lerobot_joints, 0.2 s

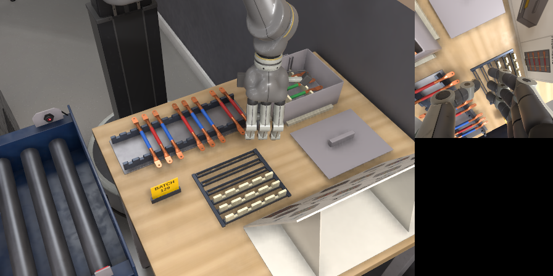R joints -8 43 4 96 -27 40 43, 669 85 958, 15 -9 -98, 86 -47 17, 13, tips 0 -19 175, 30 17 178, 0 17 178, -30 17 178. Torso joints 862. Base. Camera 1222 -352 1714, -58 30 -75, 47 88 -1
{"j1.pos": -8.1, "j2.pos": 43.1, "j3.pos": 3.8, "j4.pos": 96.5, "j5.pos": -27.1, "j6.pos": 39.7, "j7.pos": 42.9, "grip.pos": 8, "thumb_x.pos": 0.0, "thumb_y.pos": -19.3, "thumb_z.pos": 175.3, "index_x.pos": 30.3, "index_y.pos": 16.6, "index_z.pos": 177.8, "middle_x.pos": 0.0, "middle_y.pos": 16.7, "middle_z.pos": 177.7, "ring_x.pos": -30.3, "ring_y.pos": 16.6, "ring_z.pos": 177.9, "t1.pos": 862.4, "forward.pos": 0.0, "left.pos": 0.0, "turn_left.pos": 0.0}

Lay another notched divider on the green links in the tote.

{"j1.pos": 2.2, "j2.pos": 47.6, "j3.pos": 9.5, "j4.pos": 92.7, "j5.pos": -29.3, "j6.pos": 35.5, "j7.pos": 24.5, "grip.pos": 8, "thumb_x.pos": 0.0, "thumb_y.pos": -19.4, "thumb_z.pos": 175.2, "index_x.pos": 30.3, "index_y.pos": 16.7, "index_z.pos": 177.8, "middle_x.pos": 0.0, "middle_y.pos": 16.8, "middle_z.pos": 177.6, "ring_x.pos": -30.3, "ring_y.pos": 16.2, "ring_z.pos": 177.9, "t1.pos": 862.3, "forward.pos": 0.2, "left.pos": 0.0, "turn_left.pos": 0.0}
